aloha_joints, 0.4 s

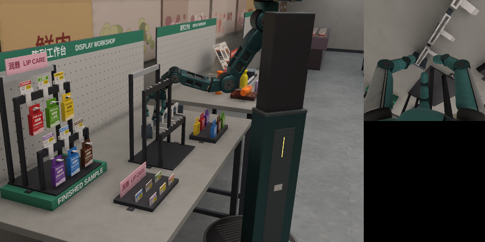R joints -76 22 84 -21 -62 -145, 238 498 107, 3 18 -98, -70 -70 -15, 44, tips 0 -31 152, 26 15 152, -26 15 152. Torso joints 803. Base. Camera -1509 1091 700, 87 -37 -32, -39 -92 3
[-1.326, 0.381, 1.474, -0.367, -1.081, -2.532, 0.30, 0.000, -0.031, 0.152, 0.026, 0.015, 0.152, -0.026, 0.015, 0.152, 0.803, 0.000, 0.000, 0.000]

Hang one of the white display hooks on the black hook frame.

[-1.318, 0.385, 1.454, -0.357, -1.066, -2.536, 0.30, 0.000, -0.030, 0.152, 0.026, 0.015, 0.152, -0.026, 0.015, 0.152, 0.803, 0.000, 0.000, 0.000]
